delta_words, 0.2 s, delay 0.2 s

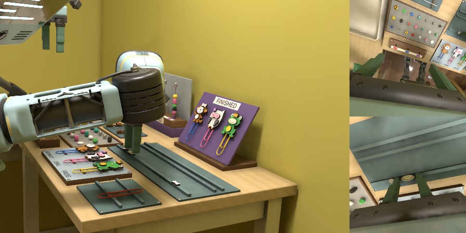R -98 324 1149, 0 100 0, 48 0 -88, 39. L -363 82 1339, 0 100 0, 57 0 -82, 110. Base. Camera 346, 1 20 98, 100 -5 0

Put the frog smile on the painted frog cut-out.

R down 9 tipaway 0 L right 0 B500500500
